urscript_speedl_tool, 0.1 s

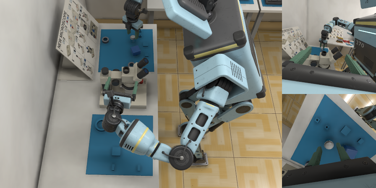R -37 1519 1402, 0 100 0, 76 0 -65, 48. L -72 1278 898, 18 8 98, 98 0 -18, 110. Base. Camera 1585, 1 84 55, 100 -1 0

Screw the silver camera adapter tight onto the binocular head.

speedl(in_tool([0.000, 0.000, 0.088, 0.00, 0.00, 0.00]), a=5) # right
rq_move(145) # right
speedl(in_tool([0.000, 0.000, 0.000, 0.00, 0.00, 0.00]), a=5) # left
rq_move(0) # left
set_base([0.000, 0.000, 0.00])
